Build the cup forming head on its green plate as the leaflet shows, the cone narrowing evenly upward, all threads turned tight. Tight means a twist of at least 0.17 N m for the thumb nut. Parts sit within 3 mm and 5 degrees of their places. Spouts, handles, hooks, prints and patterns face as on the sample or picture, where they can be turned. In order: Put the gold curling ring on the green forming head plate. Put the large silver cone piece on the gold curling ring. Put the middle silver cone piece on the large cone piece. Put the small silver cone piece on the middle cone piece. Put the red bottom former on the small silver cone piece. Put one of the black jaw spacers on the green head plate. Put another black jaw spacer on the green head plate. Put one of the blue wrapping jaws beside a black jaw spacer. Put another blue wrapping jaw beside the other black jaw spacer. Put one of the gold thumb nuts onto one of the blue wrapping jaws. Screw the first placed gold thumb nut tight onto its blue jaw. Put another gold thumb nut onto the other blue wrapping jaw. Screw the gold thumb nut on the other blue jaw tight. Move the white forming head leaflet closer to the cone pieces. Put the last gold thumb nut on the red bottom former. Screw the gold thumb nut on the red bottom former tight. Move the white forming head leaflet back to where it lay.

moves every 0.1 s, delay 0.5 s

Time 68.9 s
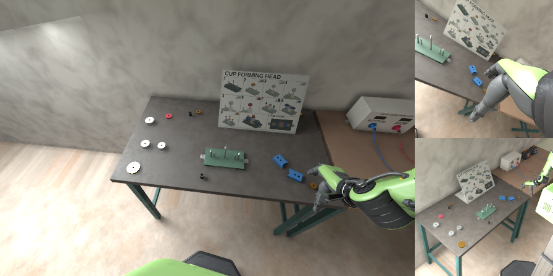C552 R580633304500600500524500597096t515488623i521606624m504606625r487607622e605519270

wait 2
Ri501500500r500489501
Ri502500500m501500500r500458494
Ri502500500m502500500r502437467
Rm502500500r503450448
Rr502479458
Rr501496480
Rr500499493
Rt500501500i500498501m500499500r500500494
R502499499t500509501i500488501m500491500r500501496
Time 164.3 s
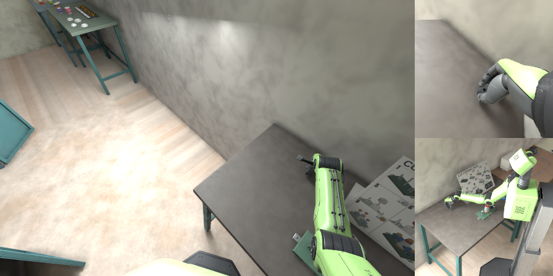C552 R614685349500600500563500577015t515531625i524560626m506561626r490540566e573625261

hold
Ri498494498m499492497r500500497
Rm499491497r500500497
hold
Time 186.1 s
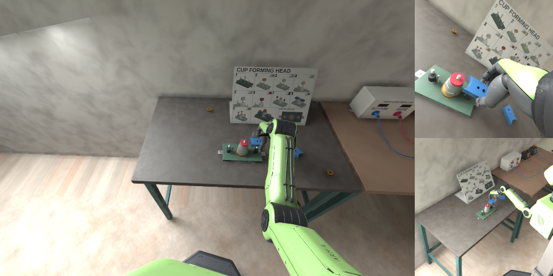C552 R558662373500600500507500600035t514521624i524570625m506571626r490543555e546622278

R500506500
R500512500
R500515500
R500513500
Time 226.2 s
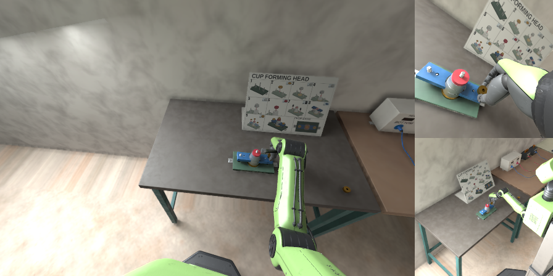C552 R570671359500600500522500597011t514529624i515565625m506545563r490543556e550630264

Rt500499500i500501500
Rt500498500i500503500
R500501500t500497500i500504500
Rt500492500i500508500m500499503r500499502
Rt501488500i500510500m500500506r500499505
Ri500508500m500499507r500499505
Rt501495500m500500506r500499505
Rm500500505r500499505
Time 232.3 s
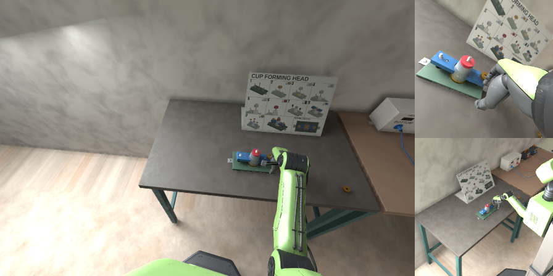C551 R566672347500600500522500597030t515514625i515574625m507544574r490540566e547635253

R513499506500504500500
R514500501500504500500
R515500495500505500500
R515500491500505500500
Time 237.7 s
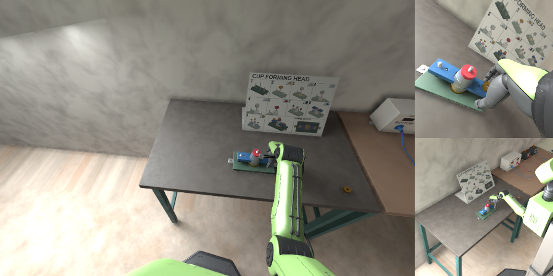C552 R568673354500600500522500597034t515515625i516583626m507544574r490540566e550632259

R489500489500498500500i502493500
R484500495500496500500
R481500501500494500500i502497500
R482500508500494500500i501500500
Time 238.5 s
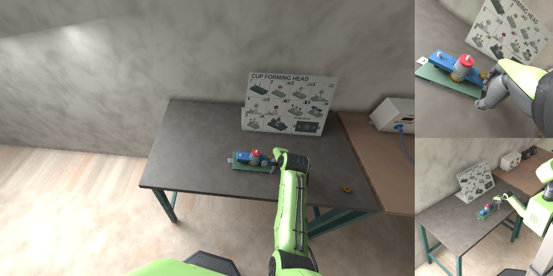C551 R567673347500600500524500597030t515514625i515574625m507544574r490540566e547635253

R510500511500502500500
R510500503500503500500
R506500496
R503499493
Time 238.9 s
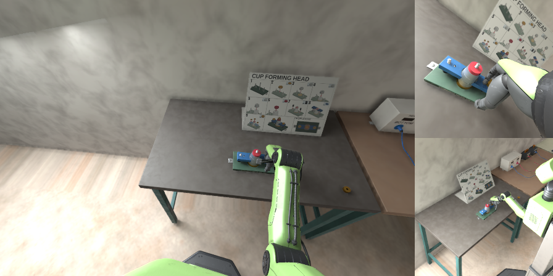C552 R564673353500600500518500598031t515514625i516577625m507544574r490540566e546633259

R504500492500502500500
R508501494500503500500
R511501493500504500500i500496500
R511500493500504500500
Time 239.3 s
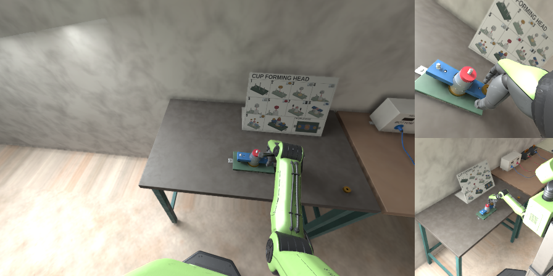C552 R567673357500600500521500598032t515515625i515579625m507544574r490540566e549631261

R508500499i500494500
R504500506i500493500
R493500510500497500500
R485500509500495500500i501500500
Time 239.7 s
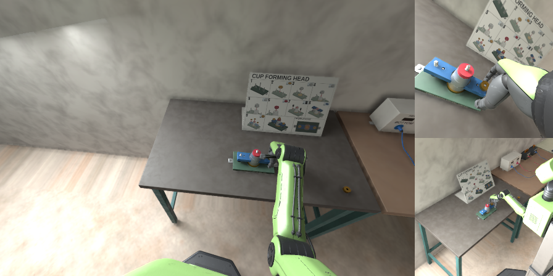C552 R570673354500600500524500597034t515515625i515583625m507544574r490540566e550632259

R486500501500496500500i500502500
R494500494
R502500492500501500500
R508500494500503500500
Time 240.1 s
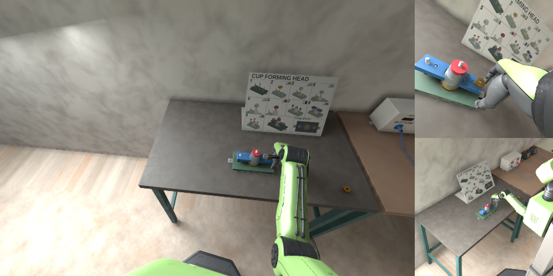C551 R572673355500600500526500596031t515514625i515577625m507544574r490540566e551632261

R511500494500503500500
R511501493499503500500i500494500
R508501498499502500500i500493500
R505500507
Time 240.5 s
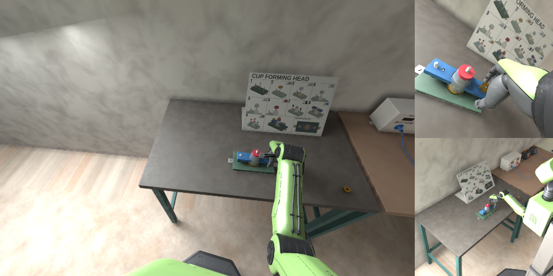C552 R568673355500600501522500598033t515514625i515582626m507544574r490540566e549632260

R498499514500499500500i500494499
R492500515500497500500i500498500
R492500510500497500500i500502500
hold
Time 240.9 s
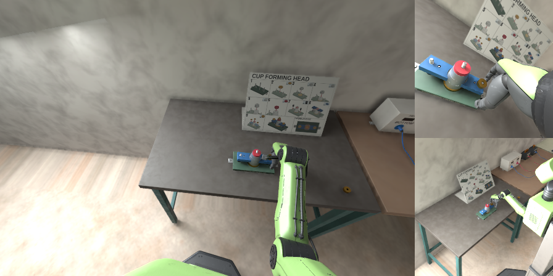C552 R571673353500600500526500597034t515514625i515583626m507544574r490540566e551632259

hold
Ri500501500
hold
hold
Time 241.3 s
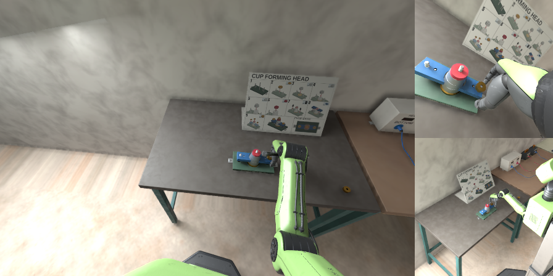C552 R570673358500600500524500597031t515514625i515576625m507544574r490540566e551630263

R499500500500498499500t500505500i500495500
R499500500500496497500
R499500500499493495500t500505500i500495500
R499500500499490493500t500505499i500495499
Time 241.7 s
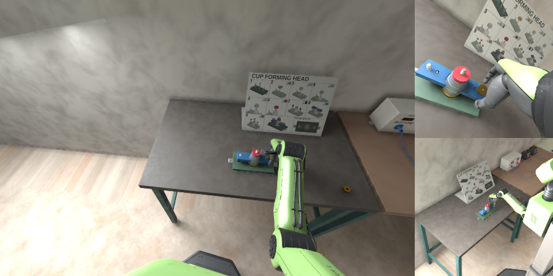C552 R570673359500600500523500597032t515514625i515579625m507544574r490540566e550630264

R498500501499488492500t500502500i500499500
R498501500499487491500
R498501500500486490500t500499500
R498501500500486490500
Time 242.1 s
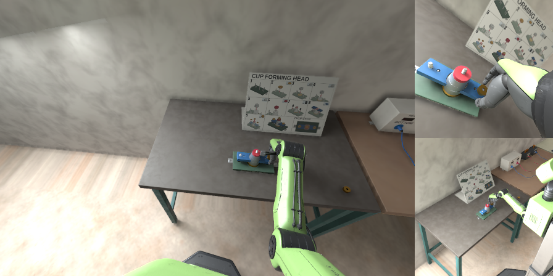C552 R570673359503600499518500598025t515519625i515574625m507544574r490540566e550630264

R498500500501486490500
R498500499501486489500
R497501499502486489500
R498500499503487489500
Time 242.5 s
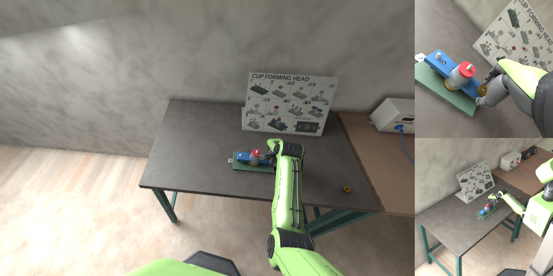C552 R570673359514599500502500600022t515521625i515573625m507544574r490540566e549630264

R498501499503489490500
R499501499502491492500
R499500500502493494500
R499500500502495495500
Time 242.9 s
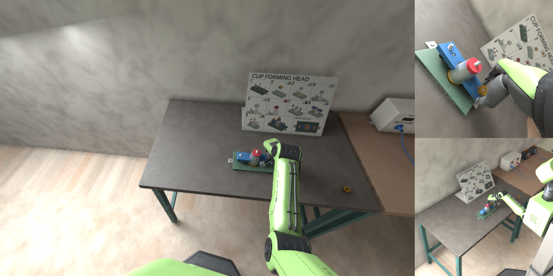C552 R569673359531595507479500598023t515520624i515573625m507544574r490540566e547632262

hold
hold
R500500500
hold
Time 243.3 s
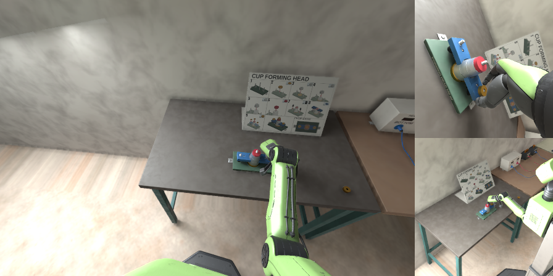C552 R569674359541590515466500594023t515520624i515573625m507544574r490540566e545633259

Rt500504500i500496500
Rt500505500i500495500
Rt500505500i500495500
Rt500504500i500495500
Rt500504500i500495500
Rt500501500i500495500
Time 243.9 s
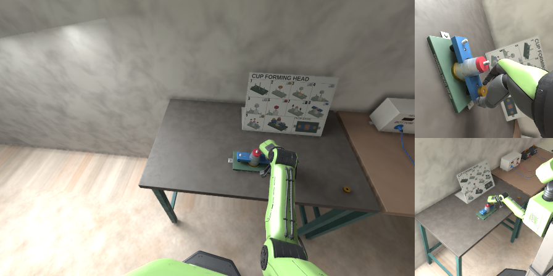C552 R569674359542589517464500593022t515521624i515573625m507544574r490540566e545633258

Rt500507498i501492498
Rt500509498i501491497m500500498r500500499
Rt501510498i502490497m500500497r500500498
Rt501511498i502489497m500500497r500500497
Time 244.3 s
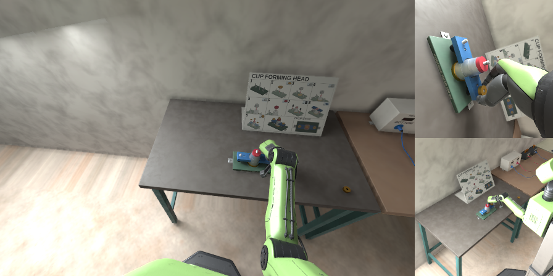C552 R569674359542589517464500593014t515526625i515567626m507544574r490540566e545633258

Rt500509498m500500498
hold
Rm500500499
hold
R500501500499502502500t501511497i501488497r500501499
R500500500499504504500t501513496i502486496m500500499
R500500501498507507500t501513497i502485496
